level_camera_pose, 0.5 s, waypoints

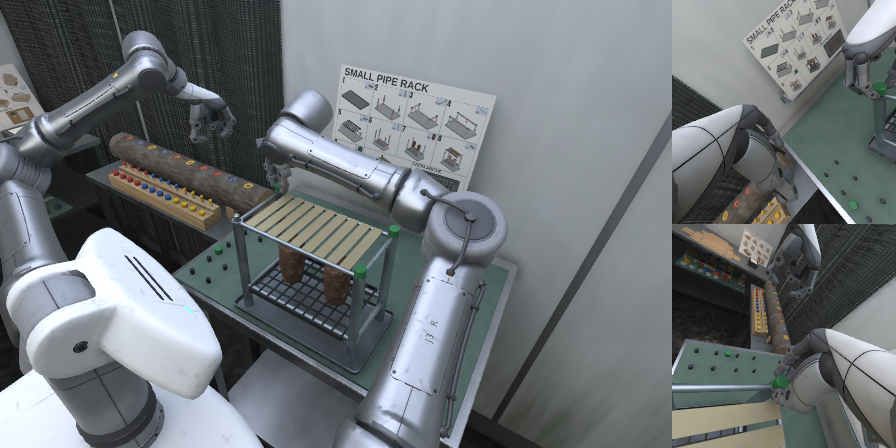R -111 456 753, -2 100 3, -47 -4 88, 15, tips 16 33 134, 26 65 135, 7 65 135, -11 47 60. L -284 408 874, 0 100 0, -74 0 -67, 20, tips 16 -25 122, 17 -76 124, 7 -47 80, -11 -43 71. Base. Camera 745, 3 60 80, 100 -4 0
R472614438498600503453496588015t500500500i500500500m500500500r500500500 L429602469500600500426500433020t500500500i500500500m500500500r500500500 B500500500

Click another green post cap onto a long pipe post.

R472614438498600503453497588033t499492500i500510500m500510500r500499506 L429602469500600500426500433019i500501500
